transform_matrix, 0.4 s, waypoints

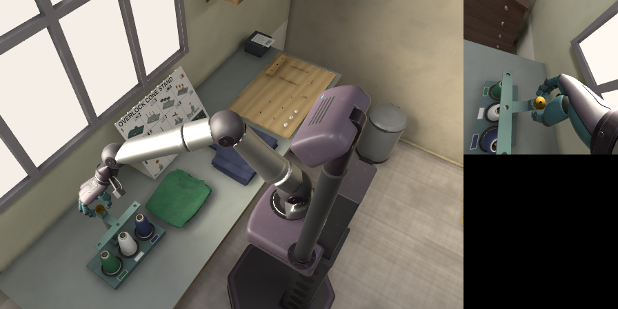R 567 389 264, -1 -4 -100, 51 86 -4, 34, tips 15 22 125, 24 71 125, 7 71 125, -9 39 64, -21 39 59. Base. Camera -122 676 1363, 32 -51 -79, -84 -54 1
matrix: -0.860 0.511 -0.013 0.567 0.511 0.859 -0.036 0.389 -0.007 -0.037 -0.999 0.264; gripper: 0.034; thumb: 0.015 0.022 0.125; index: 0.024 0.071 0.125; middle: 0.007 0.071 0.125; ring: -0.009 0.039 0.064; little: -0.021 0.039 0.059
base: 0.000 0.000 0.000

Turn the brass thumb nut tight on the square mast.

matrix: -0.927 -0.374 0.004 0.568 -0.374 0.927 -0.017 0.389 0.003 -0.018 -1.000 0.267; thumb: 0.015 0.023 0.125; middle: 0.006 0.071 0.125; ring: -0.010 0.040 0.066
